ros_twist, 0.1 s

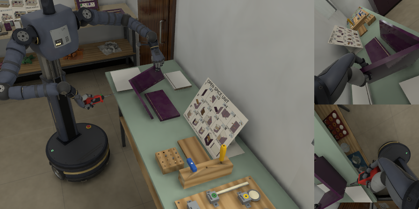R 462 -72 1013, 10 96 -27, 4 -28 -96, 15, tips -1 35 120, 20 44 118, 7 85 128, -7 91 122, -29 76 110. L 550 418 1039, 1 4 -100, -89 45 1, 10, tips 17 -33 124, 22 -58 125, 10 -58 125, -10 -43 56, -22 -42 51. Base. Camera 1642 -880 2086, -50 60 -63, 76 65 1

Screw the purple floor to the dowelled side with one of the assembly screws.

right_twist: {linear: {x: 0.154, y: -0.061, z: 0.070}, angular: {x: -0.34, y: -0.32, z: 0.43}}
right_gripper: {position: 0.000}
right_thumb: {thumb_x: 0.000, thumb_y: 0.000, thumb_z: 0.000}
right_index: {index_x: 0.000, index_y: 0.000, index_z: 0.000}
right_middle: {middle_x: 0.000, middle_y: 0.000, middle_z: 0.000}
right_ring: {ring_x: 0.000, ring_y: 0.000, ring_z: 0.000}
right_little: {little_x: 0.000, little_y: 0.000, little_z: 0.000}
left_twist: {linear: {x: -0.063, y: -0.135, z: 0.092}, angular: {x: 0.58, y: -0.35, z: -0.05}}
left_gripper: {position: 0.000}
left_thumb: {thumb_x: 0.000, thumb_y: 0.000, thumb_z: 0.000}
left_index: {index_x: 0.000, index_y: 0.000, index_z: 0.000}
left_middle: {middle_x: 0.000, middle_y: 0.000, middle_z: 0.000}
left_ring: {ring_x: 0.000, ring_y: 0.000, ring_z: 0.000}
left_little: {little_x: 0.000, little_y: 0.000, little_z: 0.000}
cmd_vel: {linear: {x: 0.000, y: 0.000}, angular: {z: 0.00}}
